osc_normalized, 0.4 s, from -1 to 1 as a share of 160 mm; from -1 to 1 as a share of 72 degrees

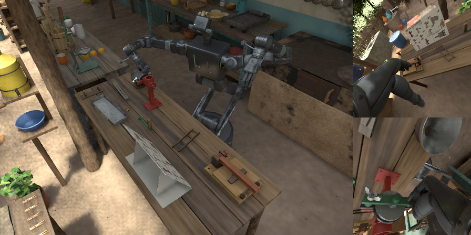R 403 -297 199, 21 92 -34, -47 -21 -86, 0, tips 21 44 80, 18 43 122, 6 44 75, -10 40 66, -22 39 60. L 351 455 398, 0 0 -100, -100 0 0, 96, tips 15 12 123, 21 -106 124, 4 -106 125, -13 -107 122, -28 -104 102. Base. Camera 1452 889 1171, -56 -49 -67, -62 78 -5

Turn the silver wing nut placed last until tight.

[-0.011, 0.005, -0.027, 0.000, 0.000, 0.000, 1.00, 0.000, 0.000, 0.000, -0.007, 0.031, 0.008, 0.000, 0.000, 0.000, 0.000, 0.000, 0.000, 0.000, 0.000, 0.000, 0.002, 0.001, -0.001, 0.000, 0.000, 0.000, -1.00, 0.000, 0.000, 0.000, 0.000, 0.000, 0.000, 0.000, 0.000, 0.000, 0.000, 0.000, 0.000, 0.000, 0.000, 0.000, 0.000, 0.000, 0.000]
